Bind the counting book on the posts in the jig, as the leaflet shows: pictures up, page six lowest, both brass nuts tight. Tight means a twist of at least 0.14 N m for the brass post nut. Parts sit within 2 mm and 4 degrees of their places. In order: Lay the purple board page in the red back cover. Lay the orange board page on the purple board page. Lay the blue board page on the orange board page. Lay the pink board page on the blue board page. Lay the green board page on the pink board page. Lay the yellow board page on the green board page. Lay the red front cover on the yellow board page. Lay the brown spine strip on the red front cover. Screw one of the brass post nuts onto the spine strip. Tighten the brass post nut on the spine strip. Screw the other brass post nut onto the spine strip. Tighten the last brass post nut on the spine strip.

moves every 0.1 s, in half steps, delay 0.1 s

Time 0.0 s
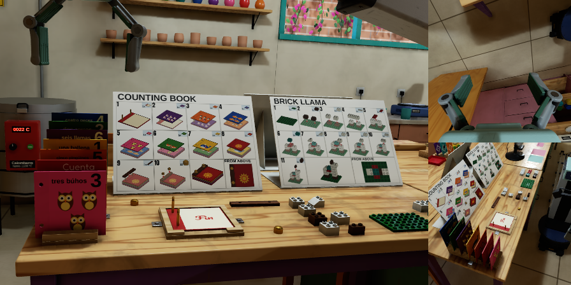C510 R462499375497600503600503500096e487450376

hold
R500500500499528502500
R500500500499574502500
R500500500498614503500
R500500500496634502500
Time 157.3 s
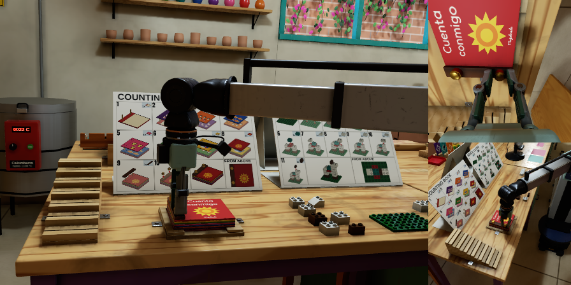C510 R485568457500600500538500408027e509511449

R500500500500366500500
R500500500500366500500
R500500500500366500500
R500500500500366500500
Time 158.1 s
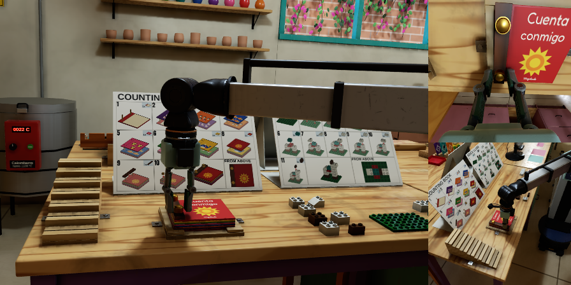C510 R485568457500600500591500540027e509511450

R500500500500374500500
R500500500500410500500
hold
hold
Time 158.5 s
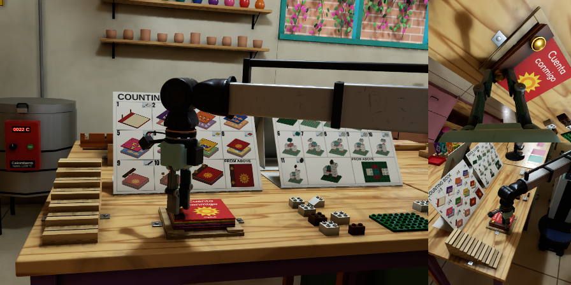C510 R485568457500600500547500588027e509511450

R500500500500498500482
hold
hold
hold
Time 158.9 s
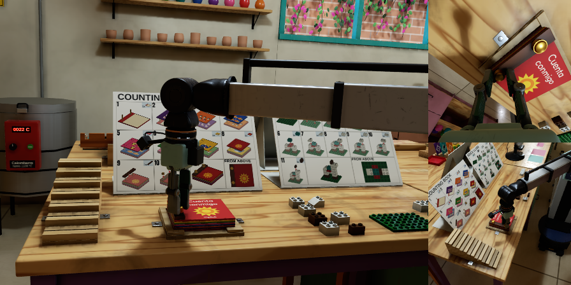C510 R485568457500600500544500590020e509511450

hold
hold
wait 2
R500500500500544500500
R500500500500588500500
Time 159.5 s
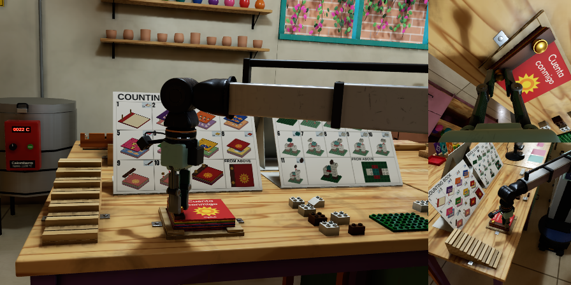C510 R485568457500600500545500589019e509511450

R500500500500622500500
R500500500500632500500
R500500500500634500500
R500500500500634500500
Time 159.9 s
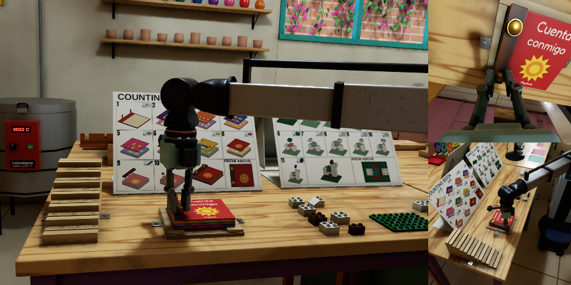C510 R485568457500600500592500540019e509511450

R500500500500634500500
R500500500500634500500
R500500500500634500500
R500500500500634500500
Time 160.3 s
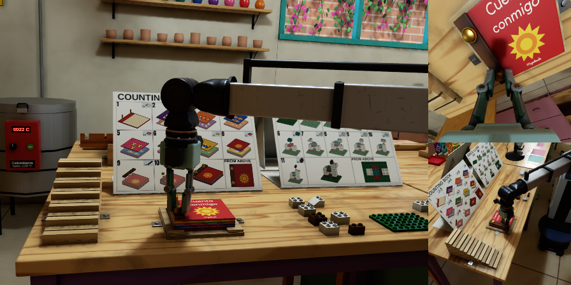C510 R485568457500600500593500463019e509511450

R500500500500634500500
R500500500500634500500
R500500500500634500500
R500500500500634500500
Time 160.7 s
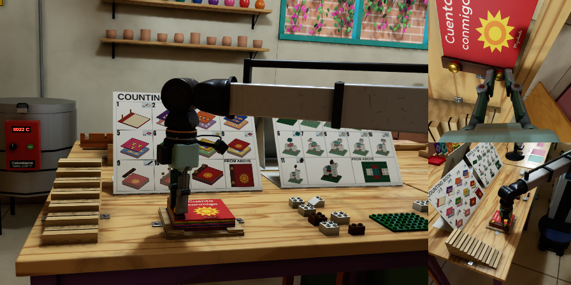C510 R485568457500600500538500408019e509511450

R500500500500634500500
R500500500500634500500
R500500500500634500500
R500500500500634500500
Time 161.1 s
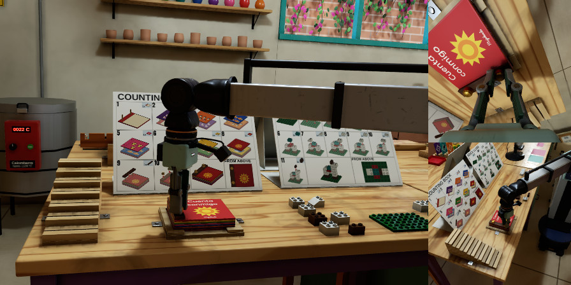C510 R485568457500600500460500408019e509511449

R500500500500634500500
R500500500500634500500
R500500500500634500500
R500500500500634500500
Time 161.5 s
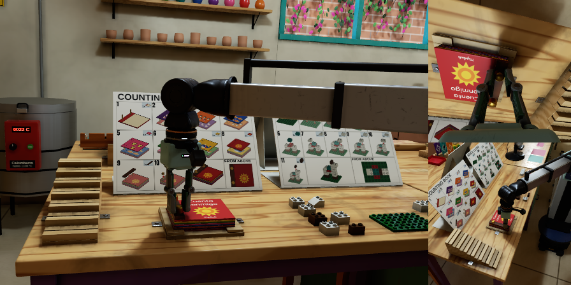C510 R485568457500600500407500464019e509511449

R500500500500634500500
R500500500500634500500
R500500500500634500500
R500500500500634500500
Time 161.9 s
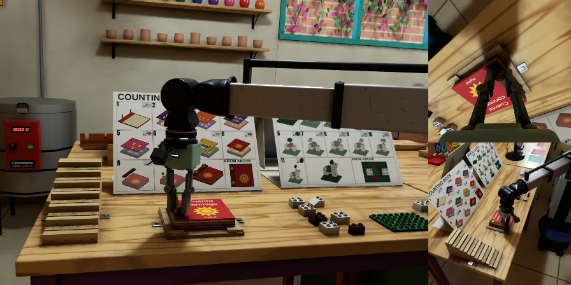C510 R485568457500600500409500542019e509511449

R500500500500634500500
R500500500500634500500
R500500500500634500500
R500500500500628500500
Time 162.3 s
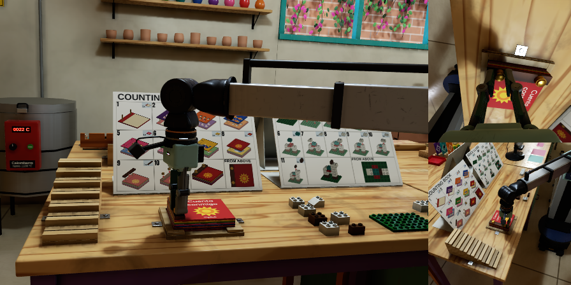C510 R485568457500600500466500594019e509511449

R500500500500590500500
R500500500500548500500
hold
hold
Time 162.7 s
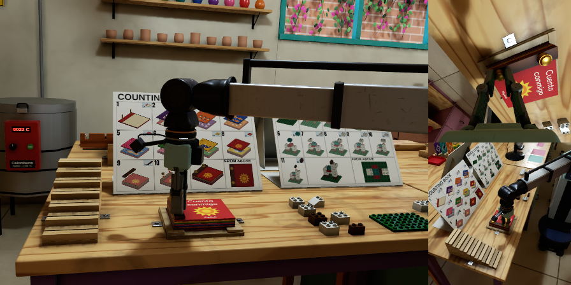C510 R485568457500600500515500599019e509511449

hold
R500500500500500500510
R500500500500500500508
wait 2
R500500500500492500500
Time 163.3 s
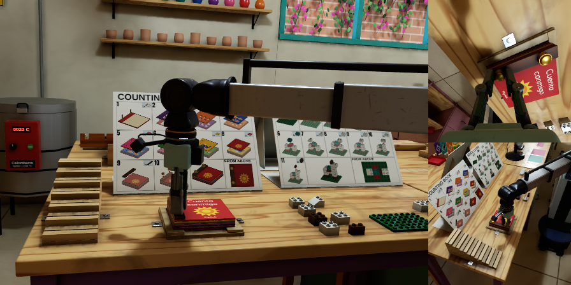C510 R485568457500600500516500599027e509511449

R500500500500454500500
R500500500500408500500
R500500500500376500500
R500500500500364500500
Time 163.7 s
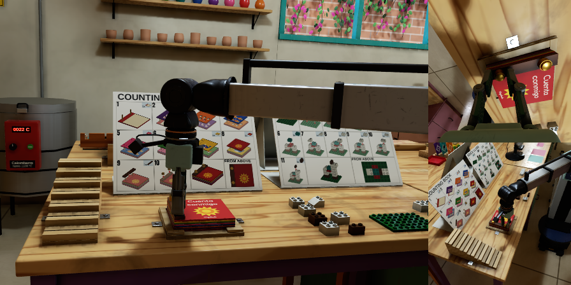C510 R485568457500600500494500600027e509511449

R500500500500362500500
R500500500500360500500
R500500500500360500500
R500500500500360500500
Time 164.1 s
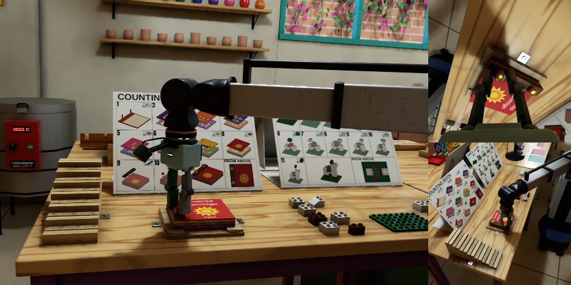C510 R485568457500600500423500564027e509511449

R500500500500360500500
R500500500500360500500
R500500500500360500500
R500500500500360500500
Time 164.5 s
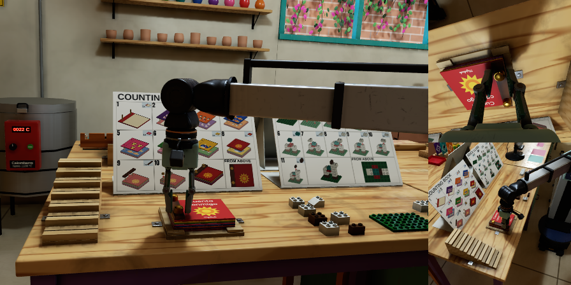C510 R485568457500600500401500486027e509511449

R500500500500360500500
R500500500500368500500
R500500500500406500500
R500500500501450498500
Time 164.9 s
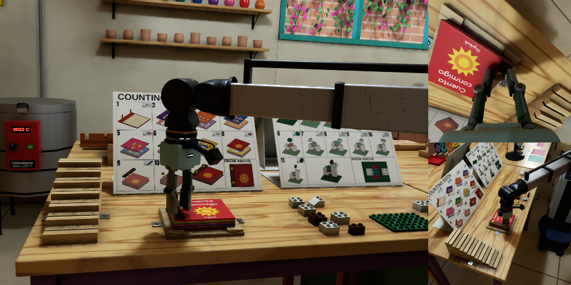C510 R485568457499600500443500418027e509511449

hold
R500500500500498500482
hold
hold
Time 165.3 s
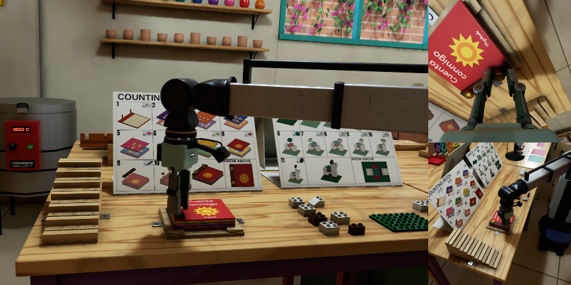C510 R485568457500600500463500407027e509511449

R500500500500500500500
hold
hold
R500500500500546500500
R500500500500592500500
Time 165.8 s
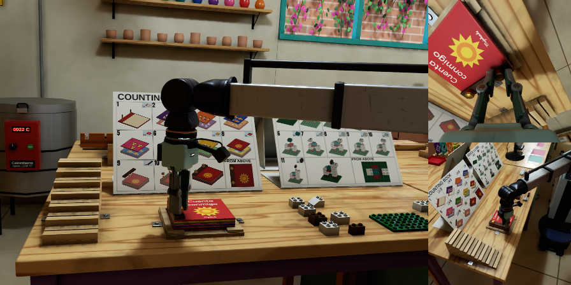C510 R485568457500600500462500407019e509511449

R500500500500628500500
R500502500500638500500
R500502500500640500500
R500502500500640500500
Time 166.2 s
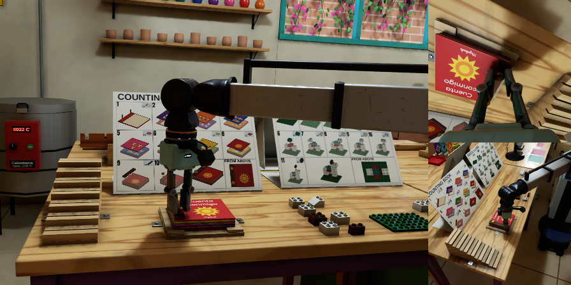C510 R485568457500600500415500447019e509511449

R500502500500640500500
R500502500500640500500
R500502500500640500500
R500502500500640500500
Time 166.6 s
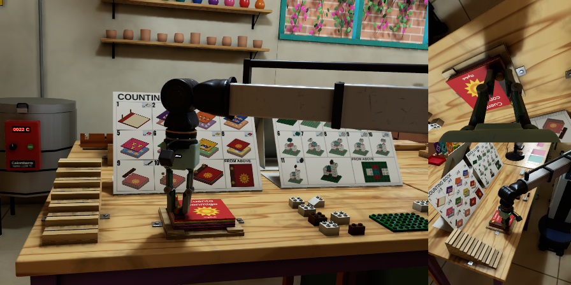C510 R485568457500600500404500527019e509511449

R500502500500642500500
R500502500500642500500
R500502500500642500500
R500502500500634500500
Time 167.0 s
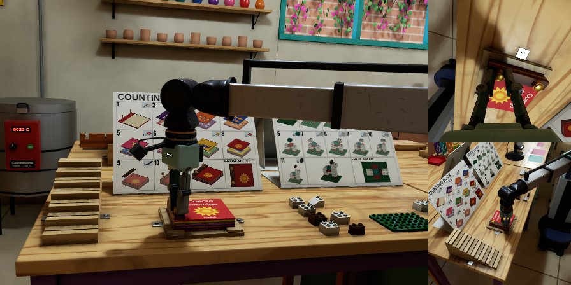C510 R485568457500600500454500589019e509511449

R500502500500596500500
hold
R500500500500518500500
hold
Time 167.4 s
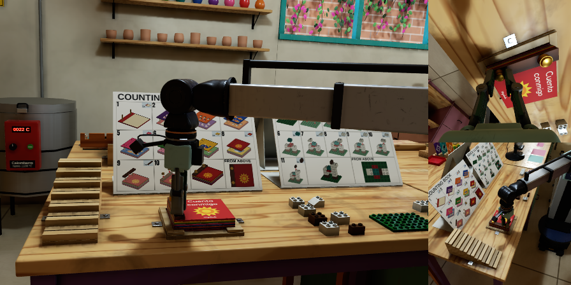C510 R485569457500600500514500599019e509511450

hold
R500500500500500500517
hold
hold
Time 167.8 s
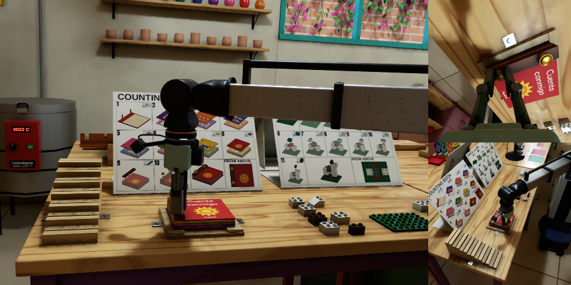C510 R485569457500600500516500599021e509511450

hold
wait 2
R500474500
R503446499501500503540
R512416496503498509540
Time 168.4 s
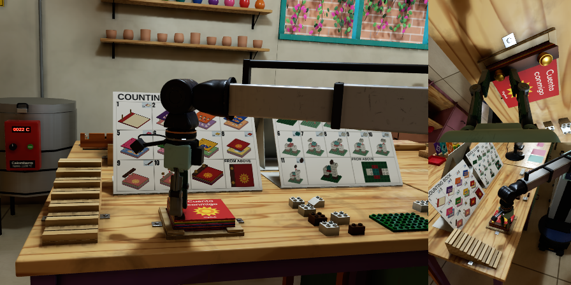C510 R485568457500600500516500599036e509511450

R523406494507496519540
R534410489510494528540
R542422487513492535523
R548432486513490538500
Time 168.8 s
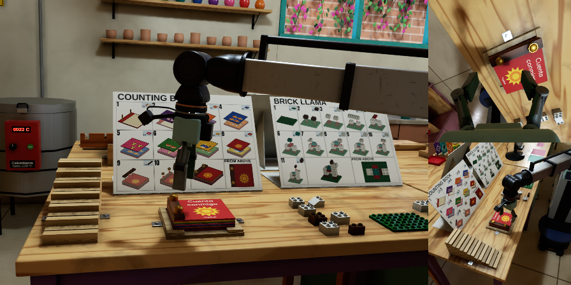C510 R488553456491600503514498599077e517498447

R548436486513490538500
R541446489512490532500
R531458489509492525500
R518476495506496516500
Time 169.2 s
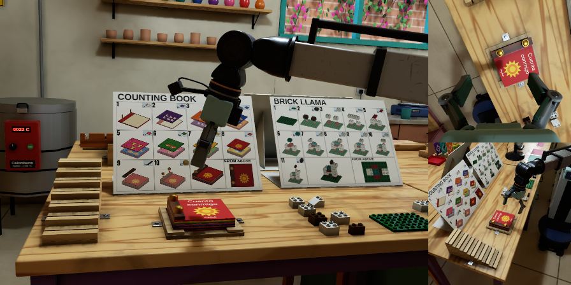C510 R496541454470595510509493599096e537491441

hold
hold
hold
hold
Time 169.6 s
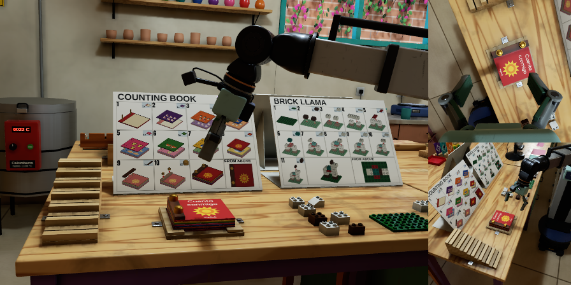C510 R499538453463592512508491599096e543489439

R501500498
hold
hold
hold
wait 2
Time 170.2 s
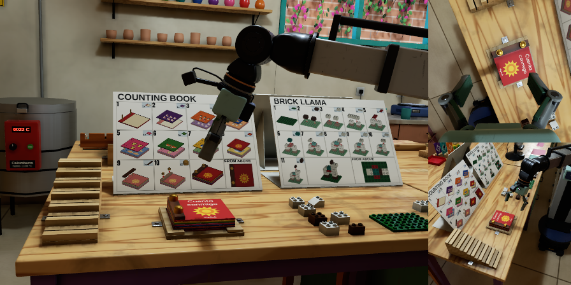C510 R499538453463592512508491599096e543489439

hold
hold
hold
hold
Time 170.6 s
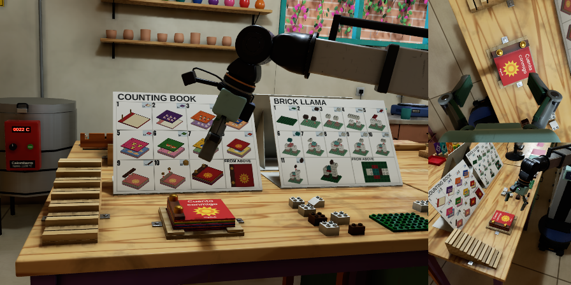C510 R499538453463592512508491599096e543489439

done
